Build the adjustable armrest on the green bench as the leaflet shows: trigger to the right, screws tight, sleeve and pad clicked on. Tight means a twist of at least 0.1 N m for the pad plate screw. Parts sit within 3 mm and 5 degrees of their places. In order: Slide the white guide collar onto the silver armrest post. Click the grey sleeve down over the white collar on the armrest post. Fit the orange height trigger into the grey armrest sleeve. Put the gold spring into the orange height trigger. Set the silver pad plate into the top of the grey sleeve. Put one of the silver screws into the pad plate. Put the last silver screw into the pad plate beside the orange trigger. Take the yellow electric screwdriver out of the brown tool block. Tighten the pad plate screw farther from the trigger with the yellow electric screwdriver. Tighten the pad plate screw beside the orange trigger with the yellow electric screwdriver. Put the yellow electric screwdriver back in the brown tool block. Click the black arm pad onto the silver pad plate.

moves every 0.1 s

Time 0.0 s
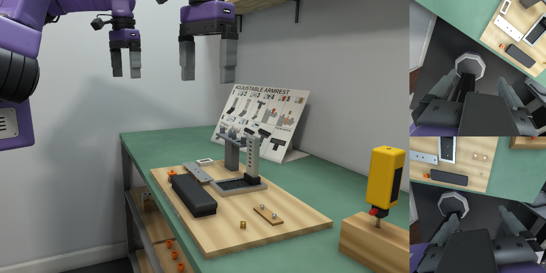C514 R505507396500600500569500428094e426438420 L446510482500600500569500428094e369456517

hold
B505500497
B518500490
B533499481
B539499477
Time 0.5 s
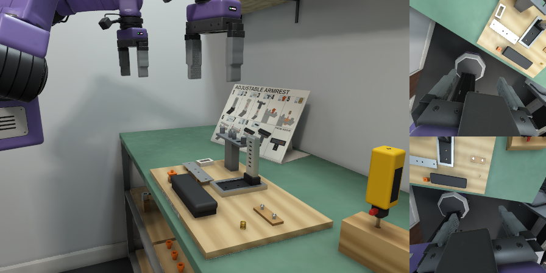C514 R510507396501600500566500425094e431438422 L454510484501600500566500425094e377456522

R505503503 B535499481
R501501500 B521500489
hold
hold
hold
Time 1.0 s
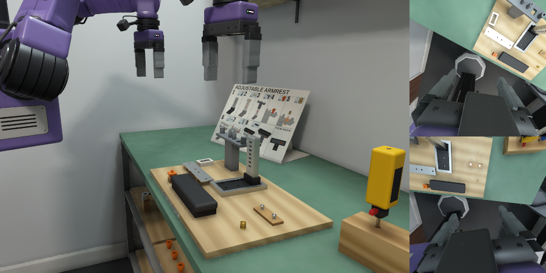C514 R516508398500600500564500423094e438438426 L462511487500600500564500423094e388456527

hold
hold
hold
hold
hold
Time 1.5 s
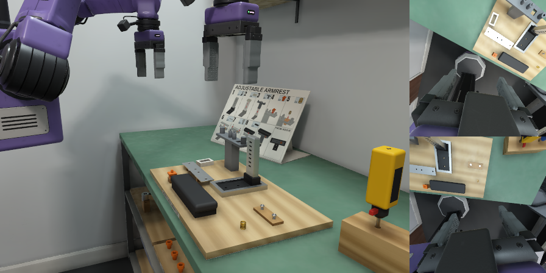C514 R515508398500600500564500423094e438438426 L462511487500600500564500423094e388456527

hold
hold
hold
hold
hold
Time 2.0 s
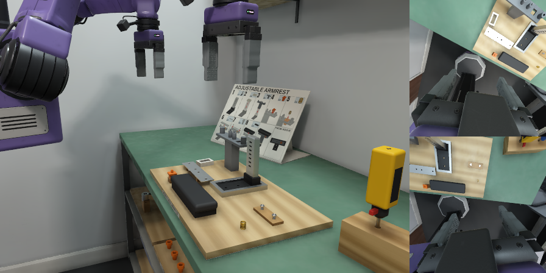C514 R516508398500600500564500423094e438438426 L462511487500600500564500423094e388456527

Re498496492
Re496492484
R500503505501500499460e494492483 L497500502
R498510518502501497460e490496494 L486500506
R495518535504502495475 L473500511
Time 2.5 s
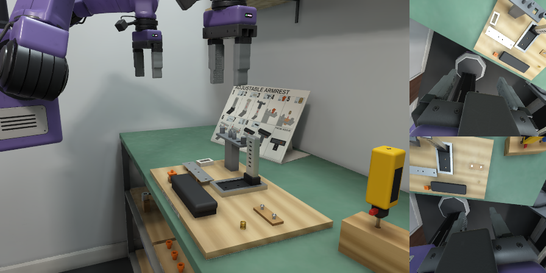C514 R515510400502600501564500423048e436435422 L460511488500600500564500423094e387456528

R493525549505502494500 L462500516
R492529557506503493500e481501508 L456500520
R492532559506503492500e482498500 L453500521
R493532559507503491500e484497495 L453500520
R493532559507502491500e488497494 L453499519
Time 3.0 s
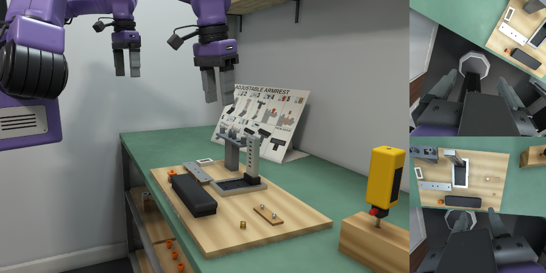C514 R512523424513599509560499420048e429436425 L441511496501600500564499423094e371455539

R493532559507502491500e494497494 L452500520
R492532560507503492500e499498495 L452500521
R492532560507503491500e505498495 L452500521
R492532560507503491500e511499495 L452500521
R493531560507502491500e516501499 L454500520
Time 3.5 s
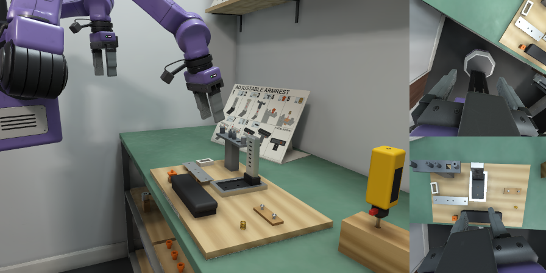C514 R509537450526595517557499418048e429435424 L421510505501600500564499423094e351458548

R493531560507502491500e517505508 L459500517
R493531561507502491500e516509516 L467500514
R493531561507503491500 L480500509
R493528555507502492500
R495519537
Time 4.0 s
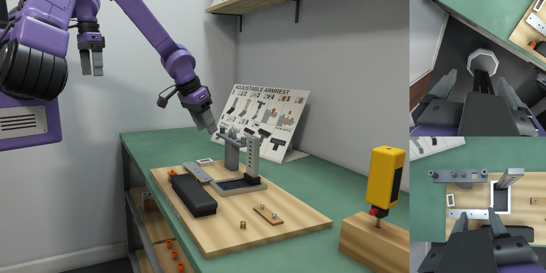C514 R506549474538589523554499416048e434440432 L411511510501600500564499423094e337463551

hold
hold
hold
hold
hold
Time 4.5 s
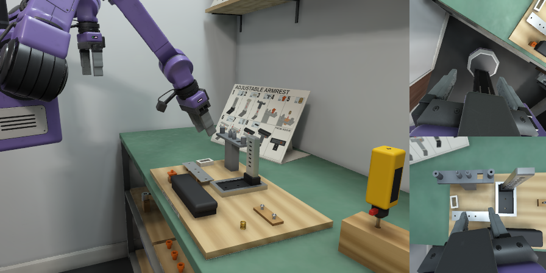C514 R506551477539589525554500416048e435441434 L411510510500600500564500423094e337462551

Re505498497
R501500500e509497493
Re512496490
Re512497489
Re511497489
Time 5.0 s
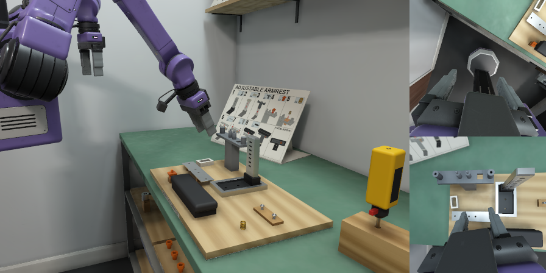C514 R506551477539589525554500416048e438440431 L411511510500600500564500423094e337462551

Re511497490
Re511497490
Re511498490
Re511498490
Re512498489
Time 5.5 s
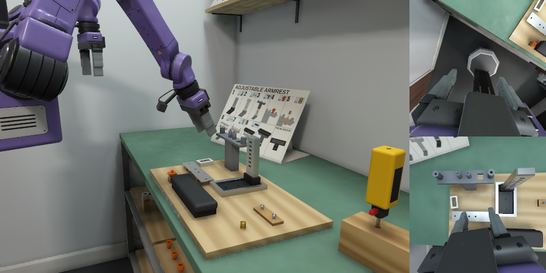C514 R506551477539589525554500416048e443439426 L411511510500600500564500423094e337462551

Re512498489
Re514499488
Re515500486
Re518500484
Re521501481
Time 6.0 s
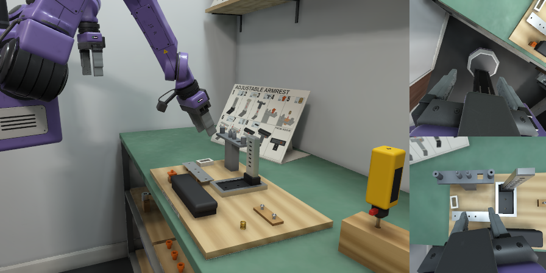C514 R506551477539589525554500416048e449439421 L411511510500600500564500423094e337462551

Re525503478
Re530506474
R500500500e535510469
Re540515464
R500506512501501497500e531517488
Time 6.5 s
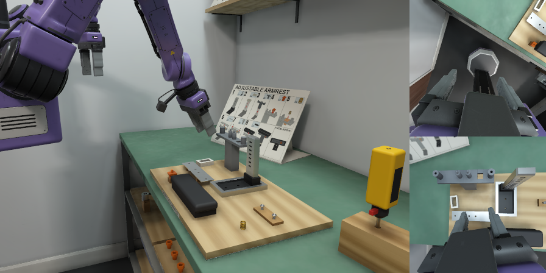C514 R506551477539589525554500416048e462442409 L411511510500600500564500423094e337462551

R498516530503502494500e512515527
R495527547505503492500e494516560
R492534556505503492500
R491539556506502492500
R492542552506502491500e495538561
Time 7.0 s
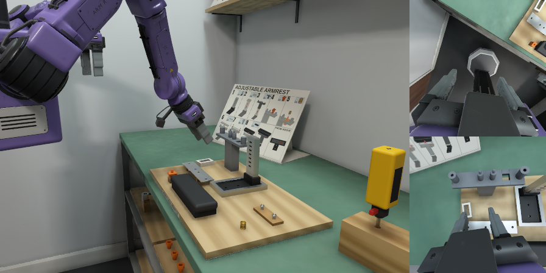C514 R505563496550582528550499414048e463450429 L410511510500600500564500423094e337462551

R494542541506502492500e501541548
R495539529505501494500e505538535
R497529517503501496500e503527522
R498516508
R499506503
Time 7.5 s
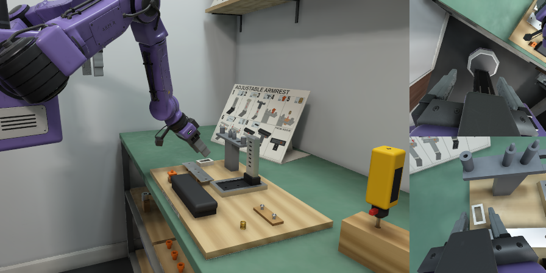C514 R503576506556577531548500412048e464464443 L411511510500600500564500423094e337462551

hold
hold
hold
R500509500500498500500
R499517500
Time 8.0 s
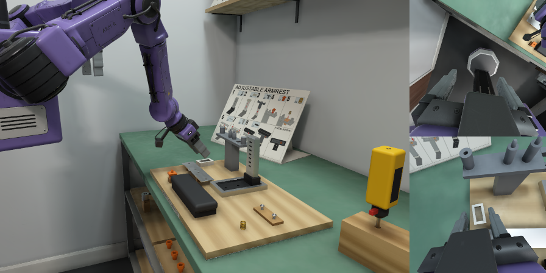C514 R503578506556577532549500413048e464465444 L411510510500600500564500423094e337462551

R500523500500498500500
R500522500
R500516500
R500510500
hold
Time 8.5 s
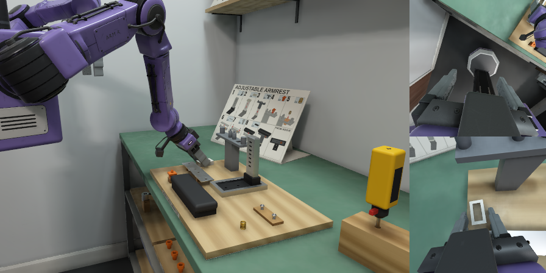C514 R503585507555577532550500414048e466471446 L411510510500600500564500423094e337462551

hold
hold
R500500499500500500475
hold
hold
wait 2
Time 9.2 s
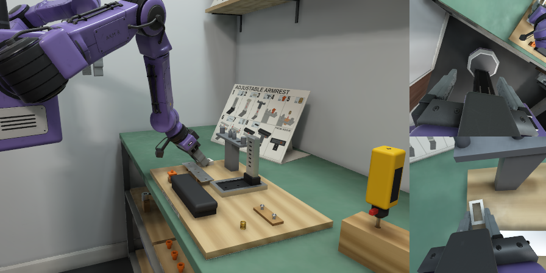C514 R503585506555577532550500414031e467471446 L411510510500600500564500423094e337462551

hold
R500490501500500500490
R500479500500498500500
R500464500500491500500
R500453499500483500500
R504444496500475500500
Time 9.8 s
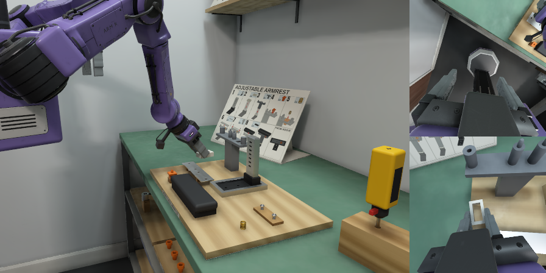C514 R503575506553577537558500418031e466463441 L411511510500600500564500423094e337462551

R509439490500470500500
R516441482500467500500
R522445474500466500500
R528455466500466500500
R533465459500466500500
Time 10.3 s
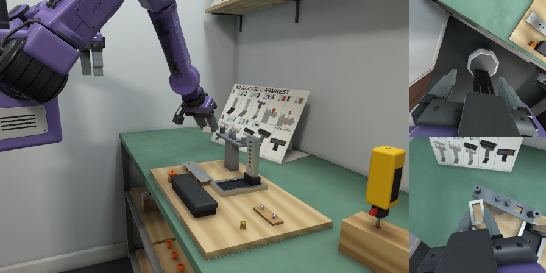C514 R510551499531576557588499453031e469448415 L411510510500600500564500423094e337462551

R537476454500466501500e510497459
R540484450499466501500e510502475
R542489449500466500500e512508489
R542492448500466500500e516514499
R542496447500467500500e521522506
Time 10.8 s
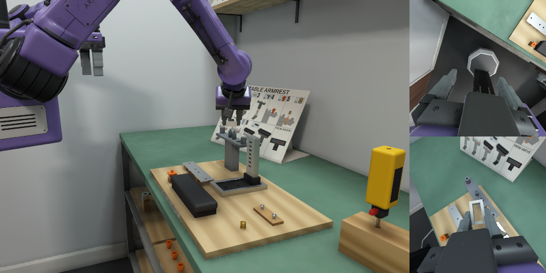C514 R526544479500577564600500501031e474449404 L411510510500600500564500423094e337462551

R541500448500468500500e525529511
R535506455500473500500e525532514
R527510465500480500500e521530515 L500500500
R516510479499488500500
hold
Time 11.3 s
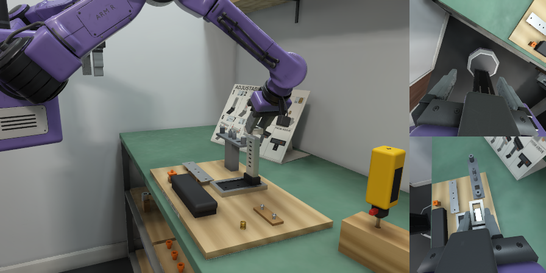C514 R540546461476577560593500537031e483461409 L411511510500600500564500423094e337462551

hold
hold
hold
hold
R499502499
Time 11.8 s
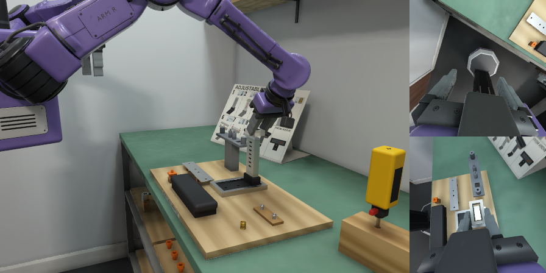C514 R540546460476577559592500538031e483462410 L411511510500600500564500423094e337462551

R498504499e499501505
R498506499e500502507
R499508499e500503510
R499509500e501504509
R500513500e502507510
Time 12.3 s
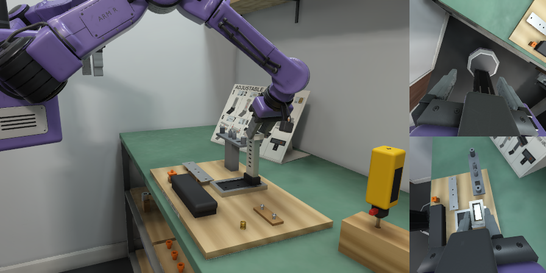C514 R540549460476577559592500538031e483463412 L411511510500600500564500423094e337462551

R500525500e504514515
R500538500e507523521
R500550500e509532526
R501555500e511536521
R501551500
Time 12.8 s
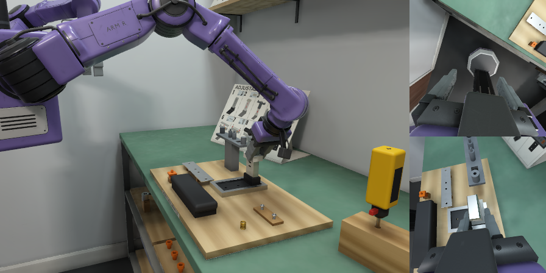C514 R540567460475577559592501539031e486473420 L411511510500600500564500423094e337462551

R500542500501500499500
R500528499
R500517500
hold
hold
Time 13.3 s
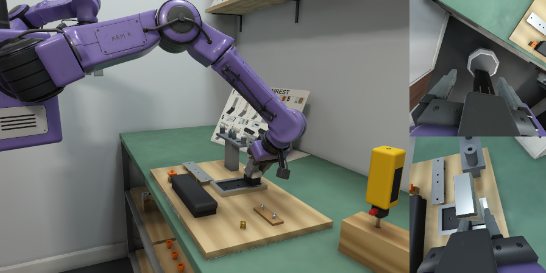C514 R540577460476577560592499539031e489481422 L411511510500600500564500423094e337462551

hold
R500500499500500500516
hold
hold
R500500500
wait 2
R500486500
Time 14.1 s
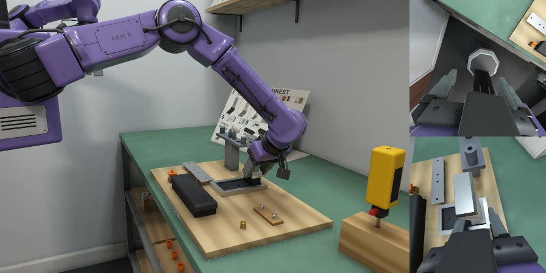C514 R540577460476577560592499539047e489481421 L411511510500600500564500423094e337462551

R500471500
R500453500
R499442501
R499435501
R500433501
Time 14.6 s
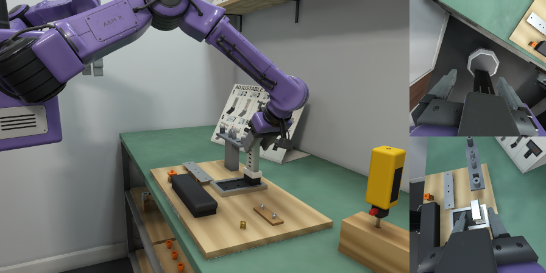C514 R540556460476577560592499538047e484469422 L411511510500600500564500423094e337462551

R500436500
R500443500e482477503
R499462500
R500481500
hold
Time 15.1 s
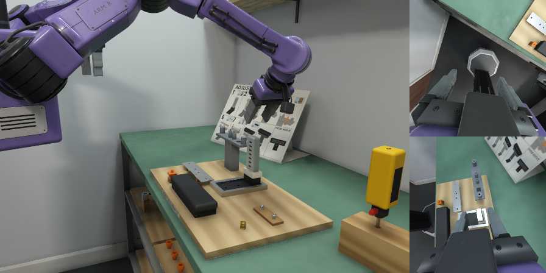C514 R540538460476577559592499538047e477460422 L410511510500600500564500423094e337462551

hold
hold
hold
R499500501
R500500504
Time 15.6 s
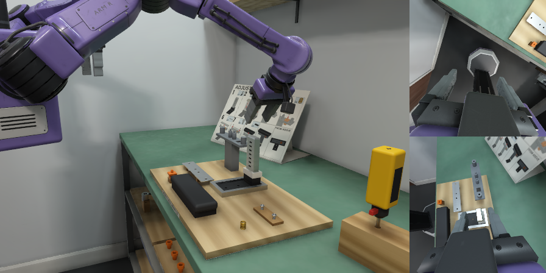C514 R540537460476577560592499539047e477460422 L411511510500600500564500423094e337462551

R502501510502500498500
R504501518504501496500e500500501
R506501526506502494500
R508499534508504493500e499500500
R509498542510505492500e499500501
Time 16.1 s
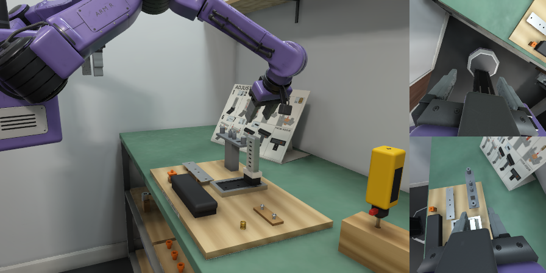C514 R542538470482573566593490536047e477460423 L411511510500600500564500423094e337462551

R511496549512508491500e499500501
R512493556513510490500e499499502
R513490560514513490500e498499503
R513486563515516491500e498499503
R513483564516520494500e497499503
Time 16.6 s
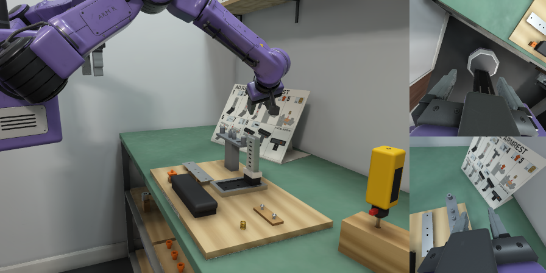C514 R547534495503560580595473517047e477461424 L411511510500600500564500423094e337462551

R511481563516523497500e498500503
R509480560515526500500e497499503
R505481555513529504500e497498503
R500484549510530508500e497498503
R493489542508531513500e497498503
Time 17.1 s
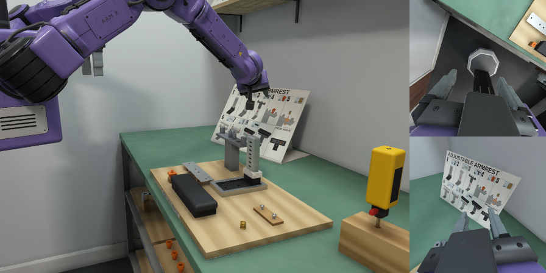C514 R550527519534545582594477474047e476461426 L411511510500600500564500423094e337462551

R485495534504530517500e497498503
R477502526500528520500e497498503
R471507518494525521500e497499503
R468513508487520519500e497500504
R467517497480513516500e498501504
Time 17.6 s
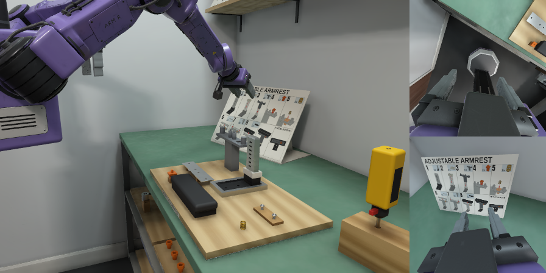C514 R540529528548561563580498441047e475460428 L411511510500600500564500423094e337462551

R471521486473505512500e500504504
R476522476467496509500e502506504
R483521468464487507500e504508504
R488519463463478507500e505509504
R492516462465472507500e505510505
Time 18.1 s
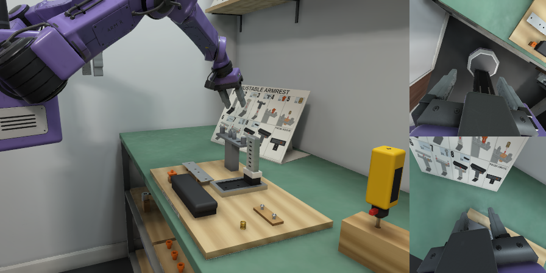C514 R531538516534589531588482457047e475462429 L411511510500600500564500423094e337462551

R494512463469468508500e505510505
R495508466474467509500e504510505
R495505470478468509500e504509504
R495502474483469509500e503508504
R496501477486472509500e503507503
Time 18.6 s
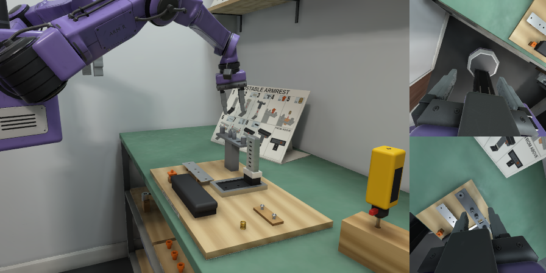C514 R529540504512599509599487508047e477466430 L411511510500600500564500423094e337462551

R496500481489475508500e503507503
R497499485492478507500e502506502
R497499488494482506500e502505502
R498499491496487505500e501504502
R498499494498491504500e501502501
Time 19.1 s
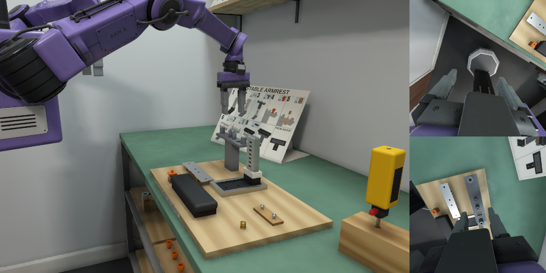C514 R527540498501600501593499536047e478468431 L411511510500600500564500423094e337462551

hold
hold
hold
R500517499499500500513
R500533499
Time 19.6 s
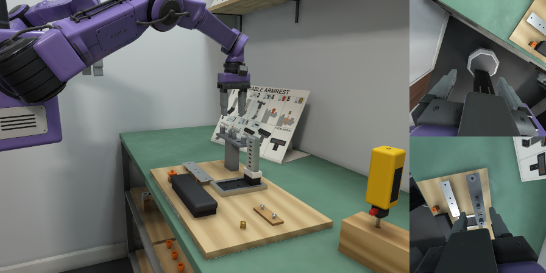C514 R527543497500600500592500539060e478468431 L410510510500600500564500423094e337462551

R500543499
R501539500
R500525500
hold
R499503499500501499500
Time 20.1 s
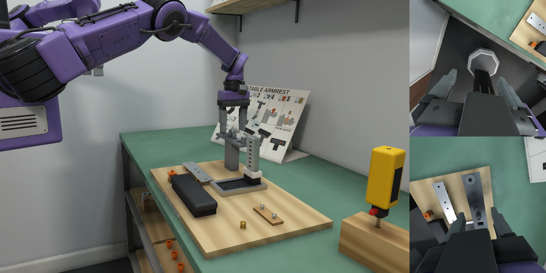C514 R527555497500600499592500539060e480474433 L411511510500600500564500423094e337462551

hold
R500500500
hold
R500505501
R500515501501499501500
R500523501
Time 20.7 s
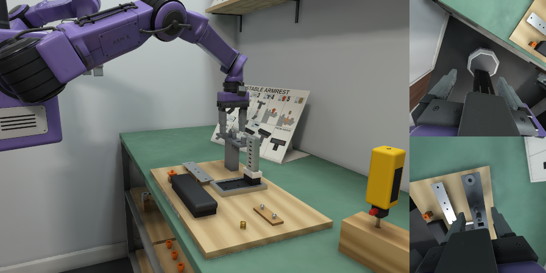C514 R527556497500600500593500538060e480474434 L411511510500600500564500423094e337462551

R500527500
R500522500
R500515500
R500507500
hold
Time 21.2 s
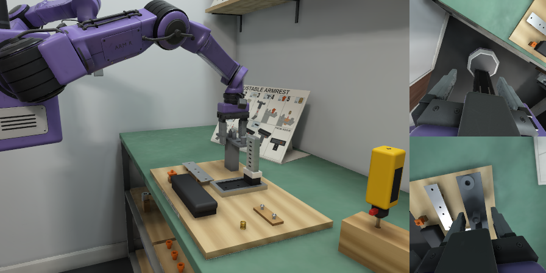C514 R527565497499600500592501539060e481478435 L411511510500600500564500423094e337462551

hold
hold
R500500500500500500470
hold
hold
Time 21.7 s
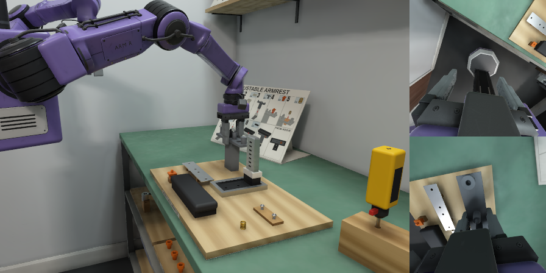C514 R527565497500600500592500539039e481478435 L411511510500600500564500423094e337462551

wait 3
R500493500
R500485500
R500476500
R500470498
R502458493
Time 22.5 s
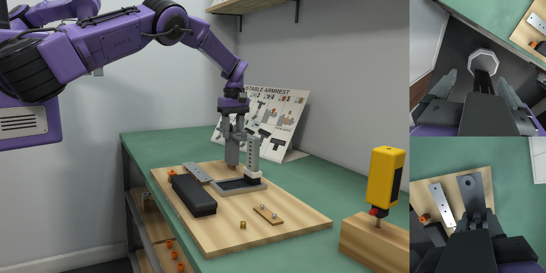C514 R527559497500600500592500539039e480475434 L411511510500600500564500423094e337462551

R505448486
R508443476
R511444468
R513446461
R515448458
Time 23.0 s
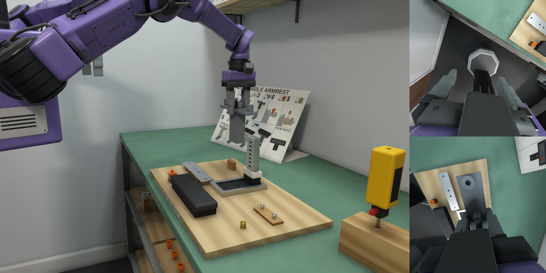C514 R531536488500600501592500539039e479463424 L411511510500600500564500423094e337462551

R515451455
R516455453
R517469450e502488462
R517484450
R513506461
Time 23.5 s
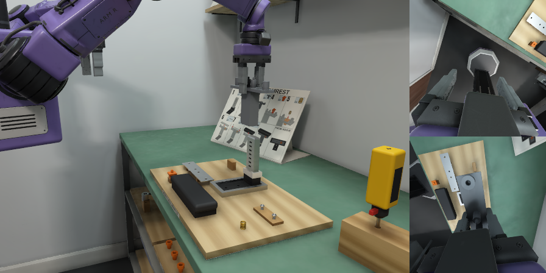C514 R537520468500600501592500539039e479456408 L410511510500600500564500423094e337462551

R508520477
R503520491
hold
hold
hold
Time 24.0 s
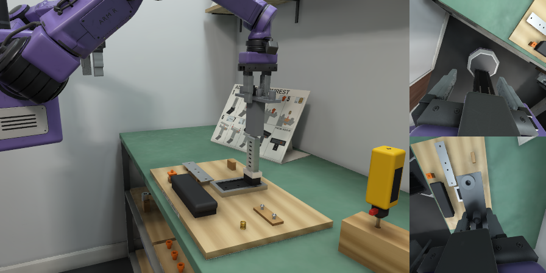C514 R540526462499600500592501539039e480456404 L411511510500600500564500423094e337462551

R500499499
hold
hold
R499502500
R498504499
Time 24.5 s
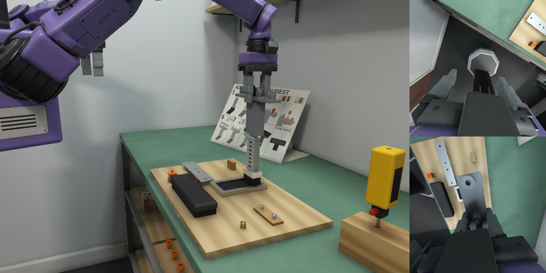C514 R540526462499600500592500539039e480456404 L411511510500600500564500423094e337462551

R498506499
R499507499
R500509500
R500512500
R500522500
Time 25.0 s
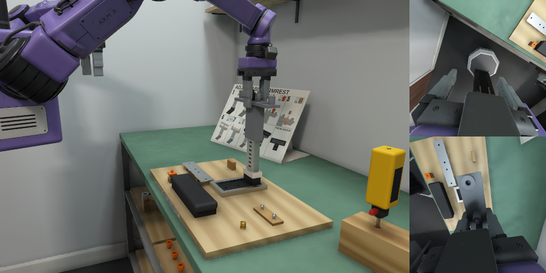C514 R539530462499600500592500539039e481457404 L411511510500600500564500423094e337462551

R499533499
R499543499
R499547500
R499543500
R499534500
